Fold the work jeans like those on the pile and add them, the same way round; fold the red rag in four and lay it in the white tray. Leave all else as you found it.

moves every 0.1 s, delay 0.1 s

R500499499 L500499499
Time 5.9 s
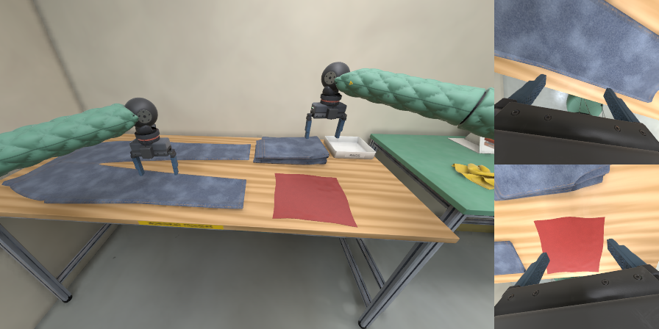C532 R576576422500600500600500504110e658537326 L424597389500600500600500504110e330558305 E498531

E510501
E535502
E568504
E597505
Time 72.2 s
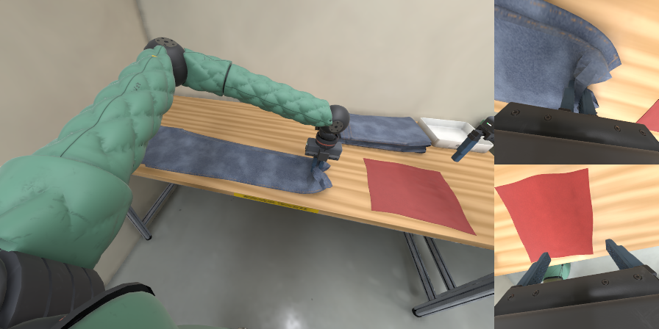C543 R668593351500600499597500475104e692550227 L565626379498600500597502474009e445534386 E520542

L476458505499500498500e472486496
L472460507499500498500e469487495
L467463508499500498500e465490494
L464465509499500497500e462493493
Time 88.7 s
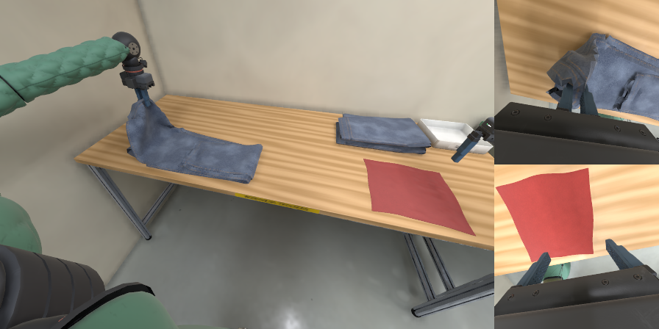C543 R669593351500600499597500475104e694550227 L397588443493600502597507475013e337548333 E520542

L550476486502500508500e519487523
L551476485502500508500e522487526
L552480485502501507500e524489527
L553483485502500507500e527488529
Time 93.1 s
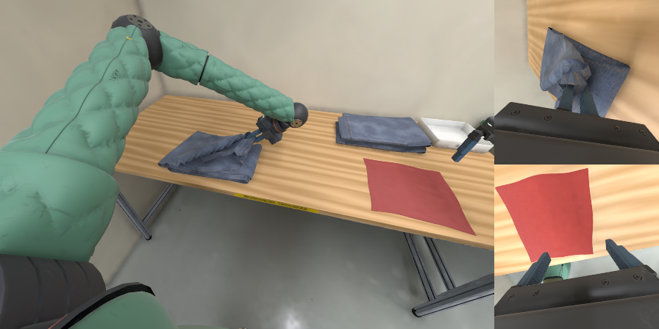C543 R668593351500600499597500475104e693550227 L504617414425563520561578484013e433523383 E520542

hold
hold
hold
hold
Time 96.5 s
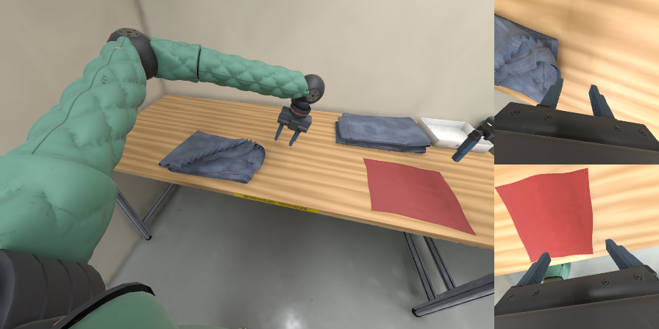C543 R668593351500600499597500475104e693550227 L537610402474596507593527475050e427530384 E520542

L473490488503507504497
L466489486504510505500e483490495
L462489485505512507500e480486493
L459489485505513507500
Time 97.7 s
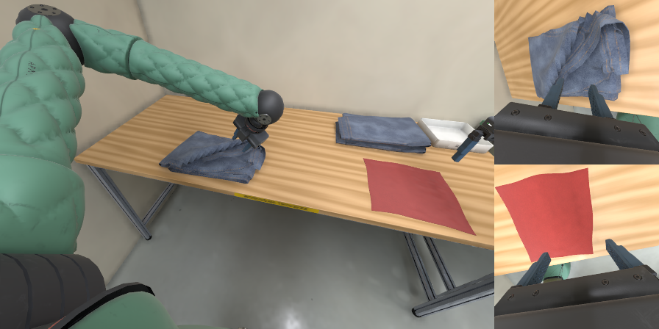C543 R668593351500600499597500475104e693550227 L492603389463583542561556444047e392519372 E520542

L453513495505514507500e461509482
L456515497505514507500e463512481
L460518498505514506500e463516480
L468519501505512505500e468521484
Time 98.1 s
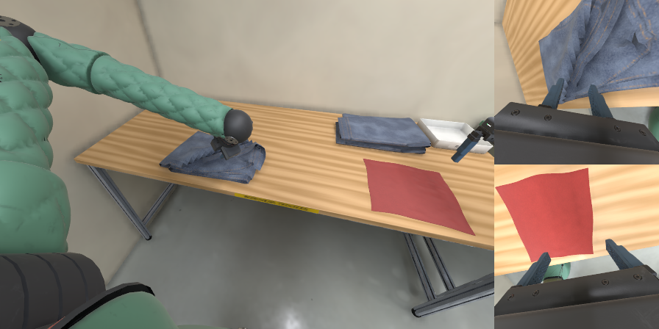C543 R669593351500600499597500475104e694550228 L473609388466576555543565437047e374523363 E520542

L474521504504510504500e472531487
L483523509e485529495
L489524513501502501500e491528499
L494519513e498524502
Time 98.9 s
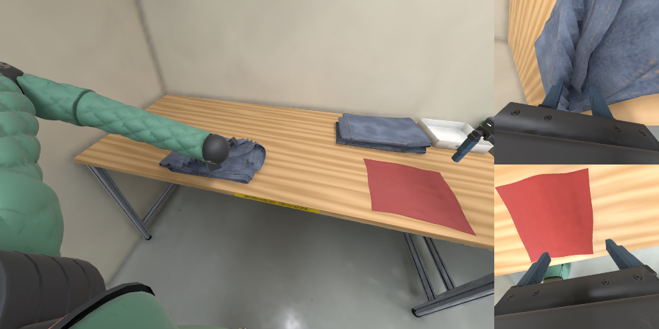C543 R669593351500600499597500475104e694550227 L462624394470571564530571436047e360540357 E520542

hold
L498500501
L497501502
L497501504
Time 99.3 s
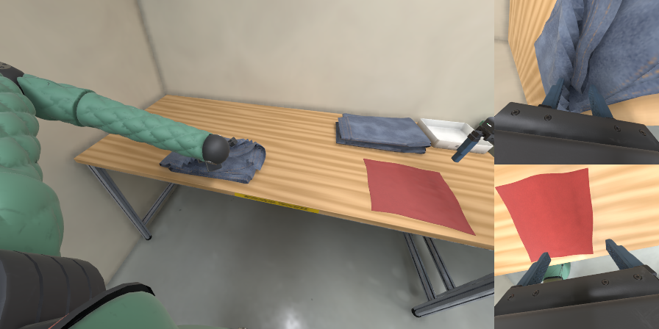C543 R669593351500600499597500475104e694550228 L462624394470571564530571436047e360541357 E520542

L497501505
L496500507
L496499507
L497499507
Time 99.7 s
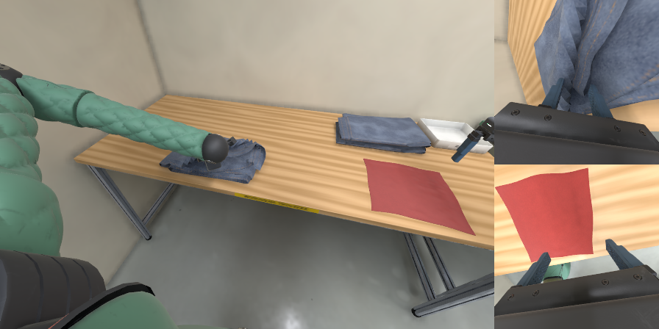C543 R669593351500600499597500475104e694550228 L461625396470571564530571436047e359541356 E520542

L498499506500500500497
L498499505500500500508
L498498504
L498499503
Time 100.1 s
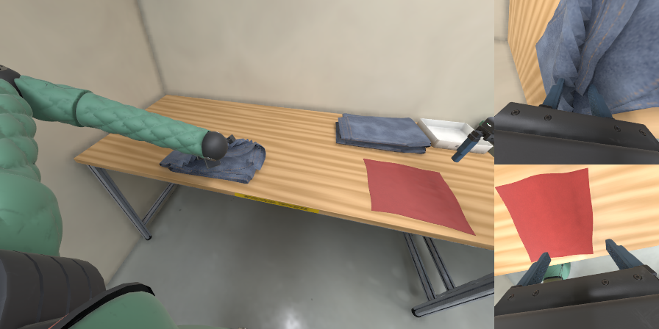C543 R669593351500600499597500475104e694550228 L460625399470571564530570436044e358541356 E520542

L499499501
hold
hold
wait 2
L499498500504500501500
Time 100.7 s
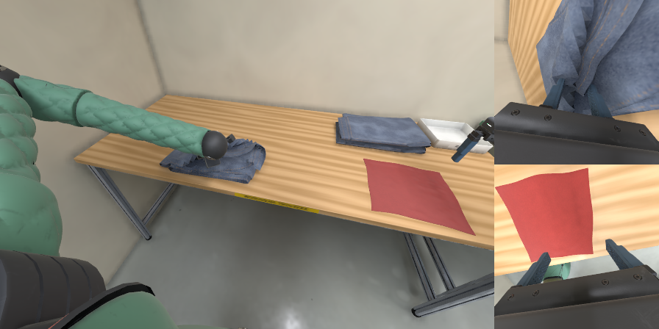C543 R669593351500600499597500475104e694550228 L460625400470571564530571436045e358541356 E520542

L499497500508500503497
L499498499509500504500
L499499498509500504494e517499512
L500499498508500504494
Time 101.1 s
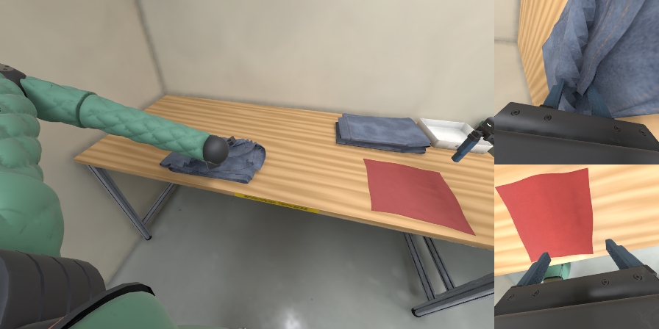C543 R669593351500600499597500475104e694550228 L460624400468564569528577442042e360542357 E520542

L501499497507500503494
L500500497504500502494
L500501497502500501494
L500501498500500500494
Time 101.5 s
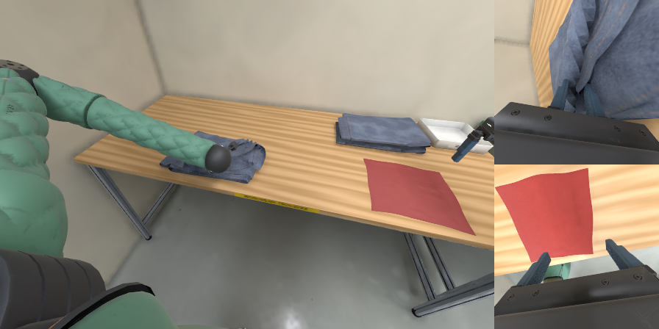C543 R669593351500600499597500475104e694550228 L460625399465556575524583449030e364541360 E520542

L500501498500500500494
L500501498500500500494
L500501497500500500494
L500501497500500500494
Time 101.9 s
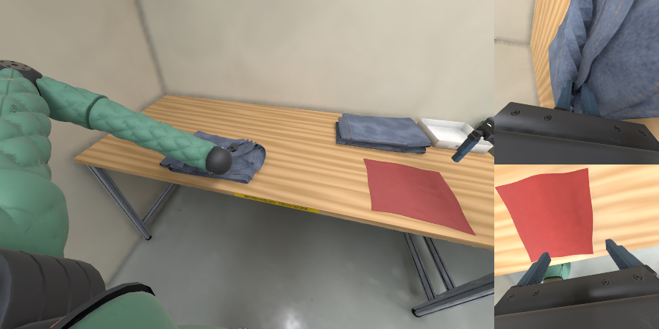C543 R669593351500600499597500475104e694550228 L460625398465556575524583450018e365542361 E520542

L500501497500500500495
L500501498500500500496
L500500498
L499499499500500500497
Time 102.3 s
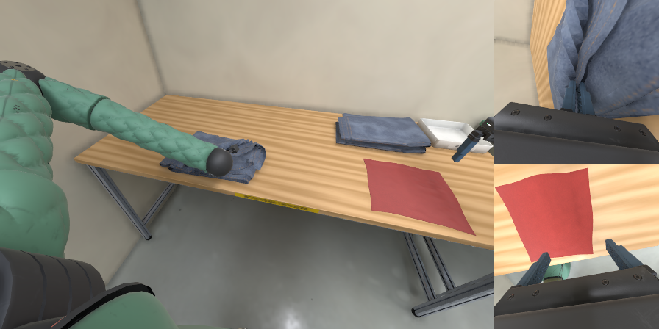C543 R669593351500600499597500475104e694550228 L461626398465556575524583449006e366542362 E520542

L499499499
hold
hold
L501497497500499499500
L504494494499498499500
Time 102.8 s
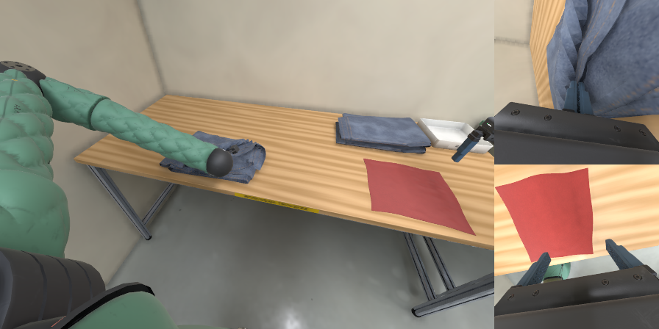C543 R669593351500600499597500475104e694550228 L461626397465556575524583449002e366542362 E520542

L508490490498496498500
L511487488497495498500
L515487488496494498500
L519487489496493498500e528493517
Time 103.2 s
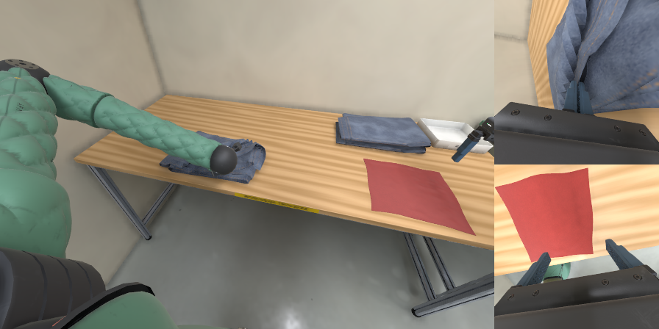C543 R669593351500600499597500475104e694550228 L464623394462559572528581448002e369542364 E520542

L522488491497491498500
L524488493497489497500
L524491494497489498500
L524491494497489498500e538491518
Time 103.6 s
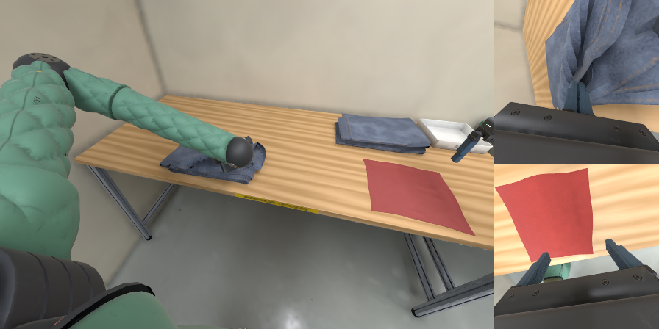C543 R669593351500600499597500475104e693550228 L473619391456563564537577449002e380540370 E520542

L524493495498489498500e542481517
L525493495498489497500e543477515
L525495495498489497500e543479513
L524497496498489498500e542481512
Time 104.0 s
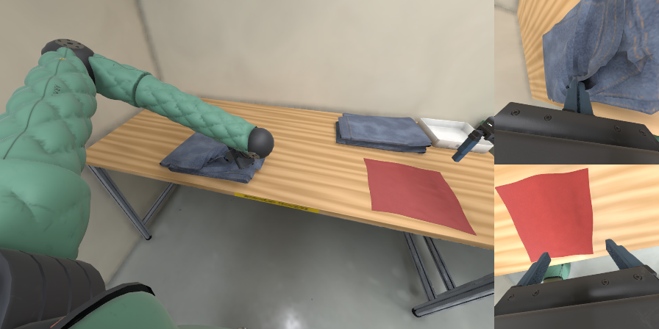C543 R669593351500600499597500475104e693550227 L483616388449567554547575452002e395533377 E520542

L524500497498489498500e543481510
L524500499498489498500e543480508
L524500501499489498500e543482506
L524500503499489498500e538492506
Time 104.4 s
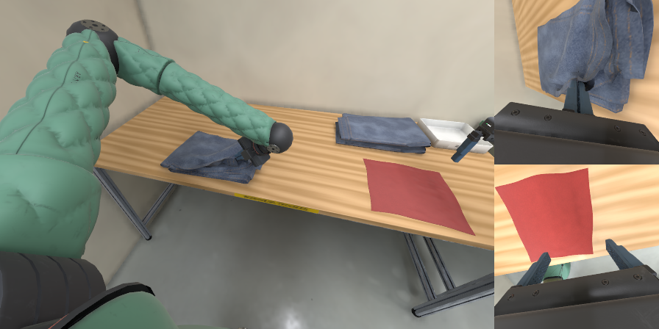C543 R668593351500600499597500475104e693550227 L493616387442569543555572459002e412524380 E520542

L524501504499489498500e538492505
L523502505499489498500e537491504
L521502505500491498500e532496504
L517502504500493498500e524505504
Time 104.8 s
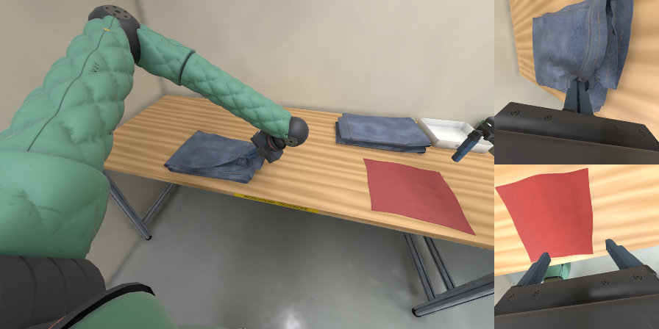C543 R668593351500600499597500475104e693550227 L503617389438571533563570467002e426518382 E520542

L511502503500495499500
L507501502500496499500
hold
L501499500
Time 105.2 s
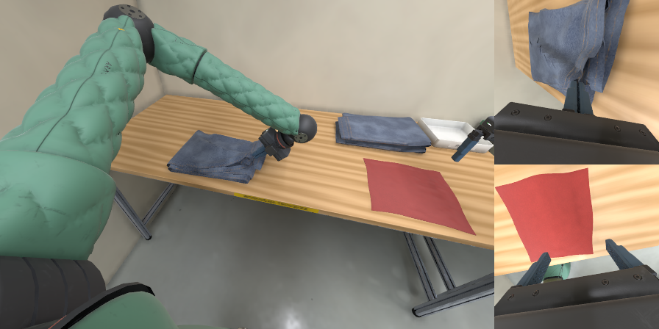C543 R668593351500600499597500475104e693550227 L509618391436572528566570472002e432519382 E520542

hold
hold
hold
hold
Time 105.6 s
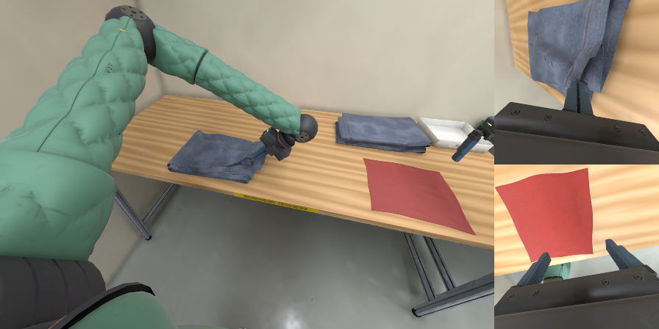C543 R668593351500600499597500475104e693550227 L510618391436572527567569473002e432519383 E520542

hold
L499501499500498500500
L500504500500497500500
L501507501499497500500
L502508501499496500500
L501508501500496500500
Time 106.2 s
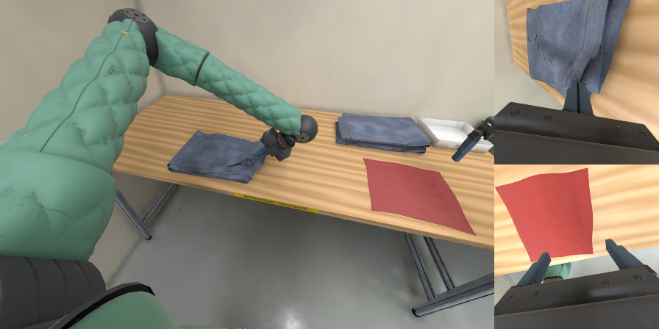C543 R668593351500600499597500475104e693550227 L510620391435572525567569474002e433521383 E520542

L501506500500497500516
L501502500500498499500
L501499499500499498528
L500497499500499498500
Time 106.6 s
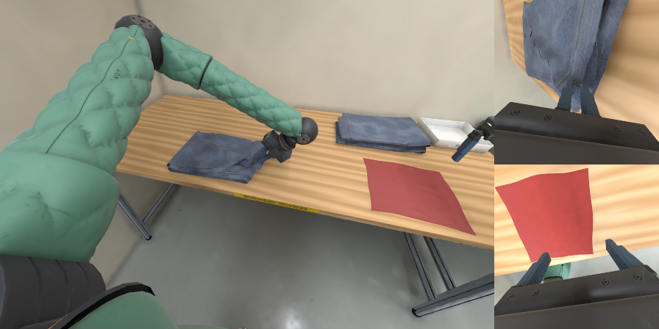C543 R668593351500600499597500475104e693550227 L511623391434572521568569477018e435524384 E520542

L501496499499499498500
L501497499
L502497499500499498516
L507496498499499496500
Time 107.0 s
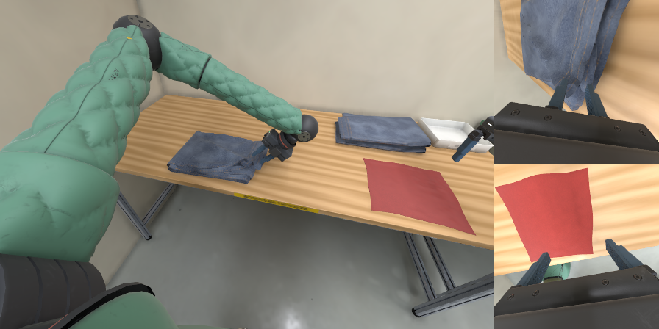C543 R668593351500600499597500475104e693550227 L512622391436574520570567477044e434524384 E520542

L514495498498499494516
L521493498497498491500e506505502
L526491498497497488515e504506502
L522489500497497485500e495506501
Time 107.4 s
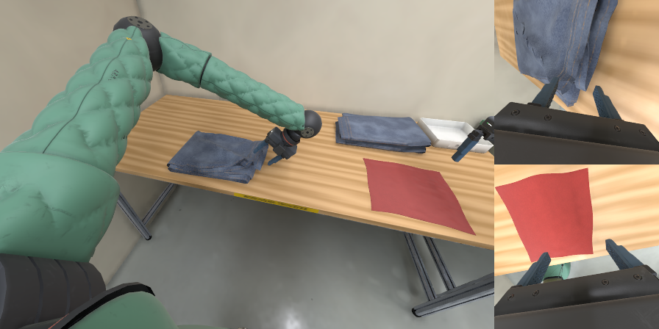C543 R668593351500600499597500475104e693550227 L517621391441579517576561477066e434524384 E520542

L513489501496497485515e484507500
L505488504496498484500e476508499
L503487506496500484514e473508498
L500487507496500484500e471509497
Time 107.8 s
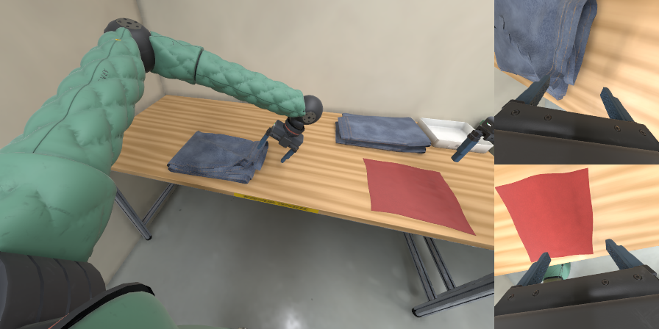C543 R668593351500600499597500475104e693550227 L524616391458590511587543478096e427525383 E520542

L498486508496500484500e469510496
L495486509496500484500e468511495
L493486510496500486500
L492489508497500489500
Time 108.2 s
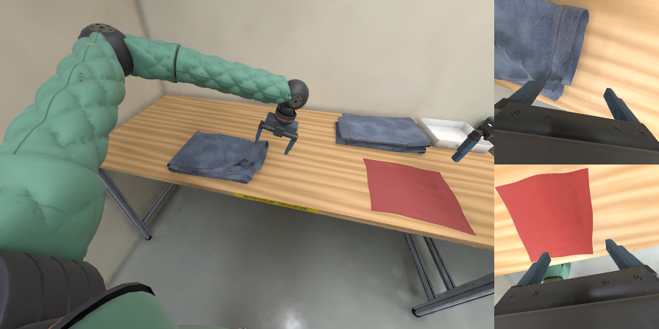C543 R668593351500600499597500475104e693550227 L524611395479598505595521476110e412528381 E520542

L493491506498500492500
L495495502499500495500
hold
L499499499
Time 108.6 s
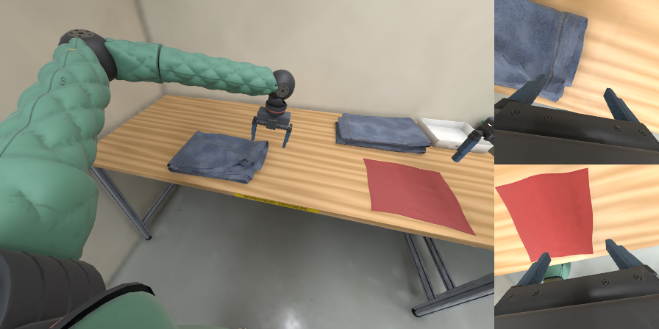C543 R668593351500600499597500475104e693550227 L522608398491600502596509475110e403530379 E520542

hold
L498500500500500501500
L495502502501500503500
L492505505501500505500
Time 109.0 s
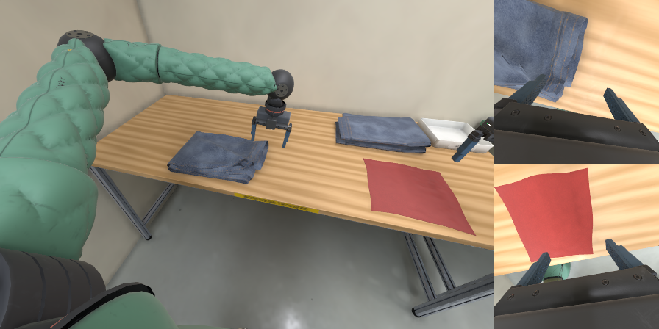C543 R668593351500600499597500475104e693550227 L522608398491600502596509475110e403530379 E520542

L489510508502500508500
L487516509503501510500
L486520508504501512500
L487522507503500512500e524502507
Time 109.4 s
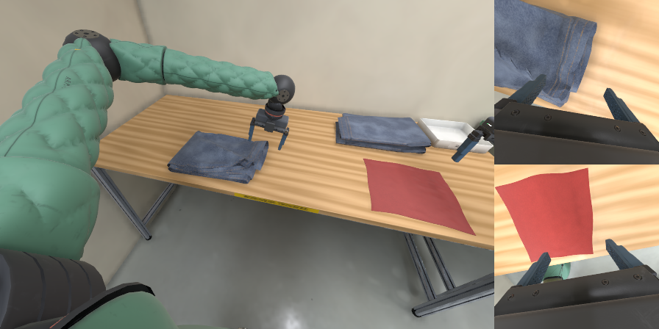C543 R668593351500600499597500475104e693550227 L518613401481598505595519475110e406530380 E520542

L490524505503500512500
L491525503503500511500
L493523501503500509500
L494519500502500507500
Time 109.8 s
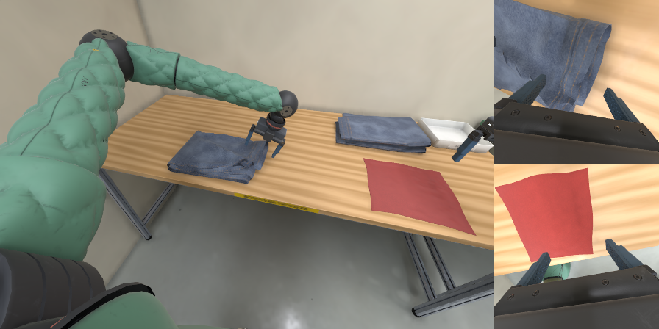C543 R668593351500600499597500475104e693550227 L514623403465593509590536476110e414531382 E520542

L494511501
L491504501501500501500
L486500502
L484500503e494501499
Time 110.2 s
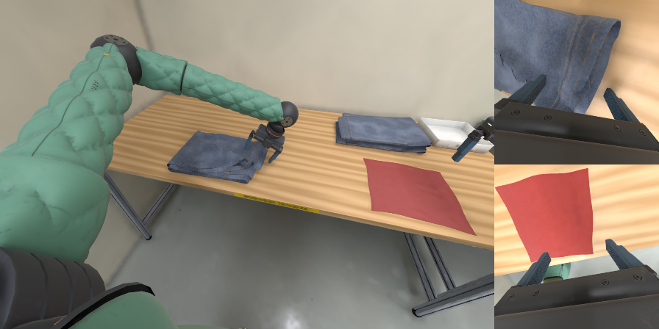C543 R668593351500600499597500475104e693550227 L511628404459591511588542477110e416533383 E520542

L483500504
L483500504
L485499503
L487500503
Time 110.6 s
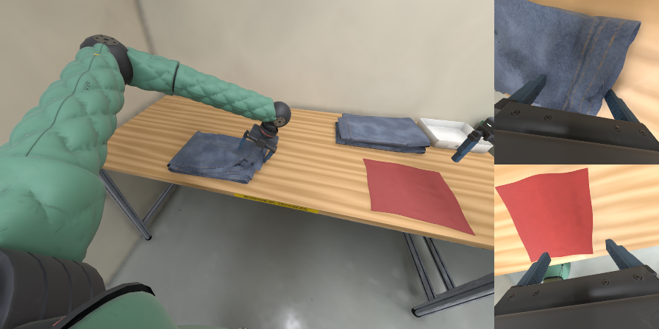C543 R668593351500600499597500475104e693550227 L506629406460591511588542477110e411533382 E520542

L492500501500500499500
L495502500499500497500
L496503500498500494500
L496504500498500492500
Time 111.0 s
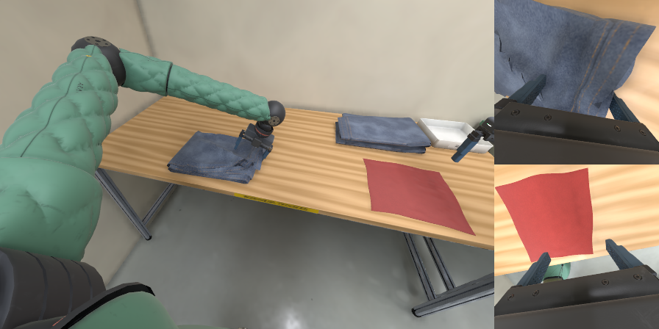C543 R668593351500600499597500475104e693550227 L503629406462592510589539477110e406534381 E520542

L495505500498500492500
L496506500498500491500
L496506500498500491500
L496506500498500492500e489509497
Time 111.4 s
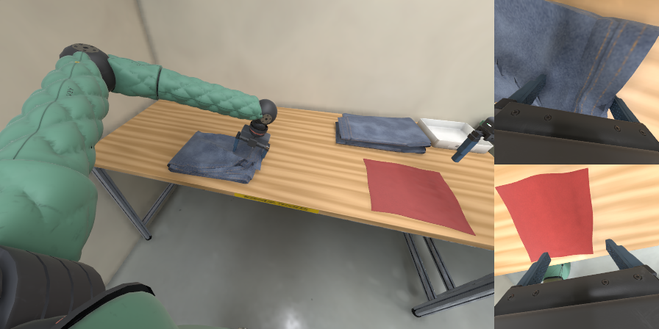C543 R668593351500600499597500475104e693550227 L502631407474596507593527475110e398537378 E520542

L496505501498500494500
L496503501499500496500
L497502500500500498500
hold
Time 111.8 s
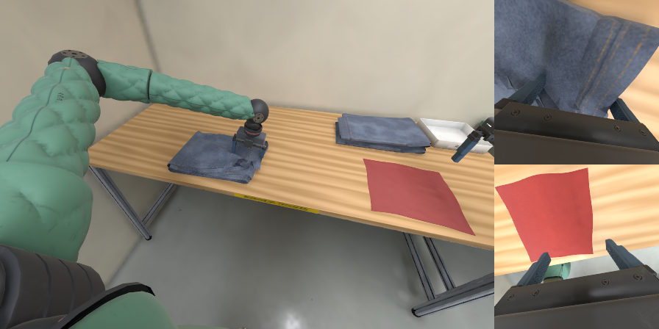C543 R669593351500600499597500475104e693550227 L501633407484599504595516475110e392540376 E520542

hold
hold
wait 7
L497500499500500501494
L495500500
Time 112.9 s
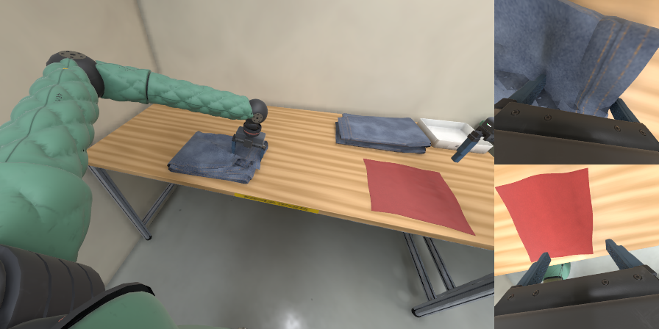C543 R669593351500600499597500475104e693550227 L501633407485599504596516475110e391540376 E520542

L495501500500500502493
L494501500
L494501500501500502500
L494501501501500502500
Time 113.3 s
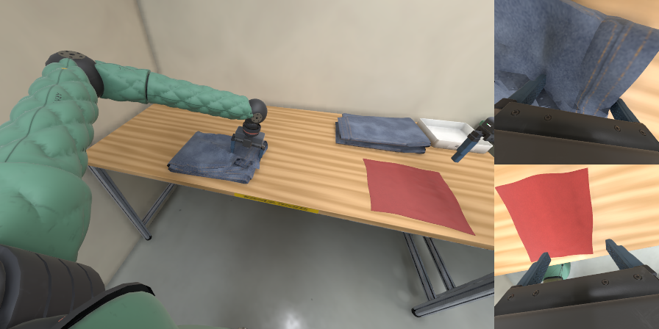C543 R668593351500600499597500475104e693550227 L500633407484599504595517475110e391540376 E520542

L494501501500500503500
L494501501500500503493
L494501500501500503493
L494501500501500503493
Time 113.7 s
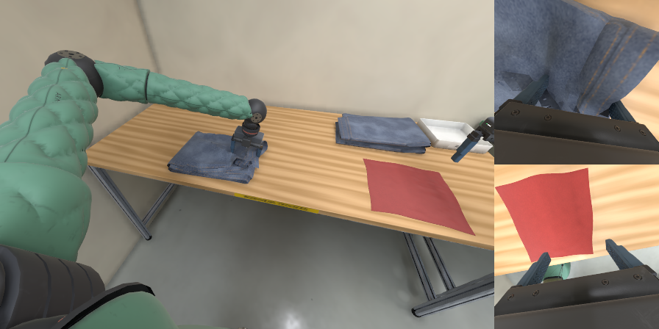C543 R668593351500600499597500475104e693550227 L498633408482598504595519475097e391540376 E520542

L494501501501500503493
L493501501501500503493
L493501501501500503493
L494501501501500503493
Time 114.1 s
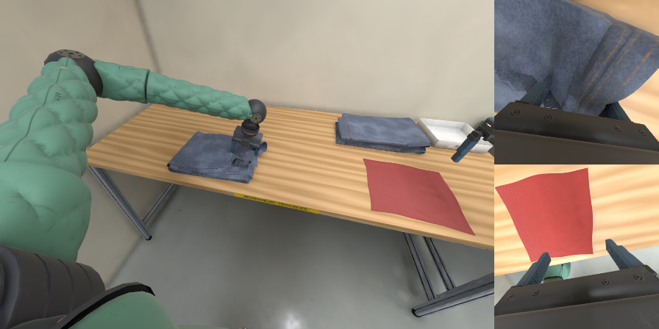C543 R668593351500600499597500475104e693550227 L497633408479598505594522475084e391539376 E520542

L494501500501500504493
L494501500501500504493
L494501500501500504493
L493501501501500504493
